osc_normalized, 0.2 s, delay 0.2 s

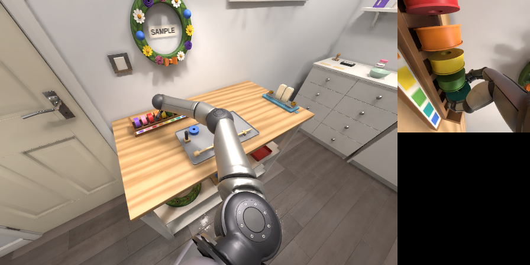R 627 -475 62, -11 -60 -79, 93 -35 13, 49, tips 13 8 105, 20 70 105, 6 70 105, -9 36 47. Base. Head -50 45. Camera 102 -65 516, 45 -54 -71, -77 -64 0

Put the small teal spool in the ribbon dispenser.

[0.001, -0.001, -0.005, -0.019, -0.002, -0.001, -0.19, -0.006, -0.088, 0.006, 0.006, 0.050, 0.000, 0.005, 0.050, 0.006, 0.000, 0.000, 0.000, 0.000, 0.000, 0.000, 0.000, 0.000]
